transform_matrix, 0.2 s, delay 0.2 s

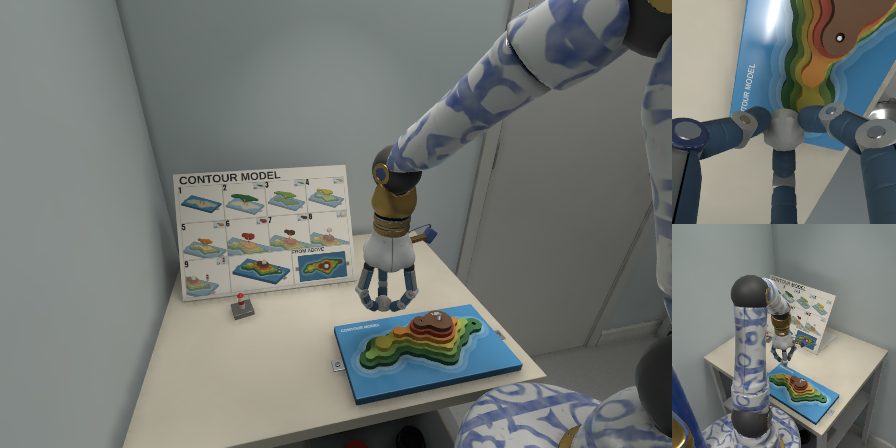R 403 176 120, 1 1 -100, -97 26 0, 24, tips 0 -19 146, 17 10 146, -18 10 146. Base. Camera -49 376 529, 86 -21 -46, -23 -97 1
matrix: -0.256 -0.967 0.005 0.403 -0.967 0.256 0.007 0.176 -0.008 -0.003 -1.000 0.120; gripper: 0.024; thumb: 0.000 -0.019 0.146; index: 0.017 0.010 0.146; middle: -0.018 0.010 0.146
base: 0.000 0.000 0.000

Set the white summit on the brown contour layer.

matrix: -0.366 -0.931 0.000 0.380 -0.931 0.366 0.001 0.084 -0.001 0.000 -1.000 0.116; gripper: 0.009; thumb: 0.000 -0.008 0.141; index: 0.002 0.002 0.139; middle: -0.002 0.002 0.138
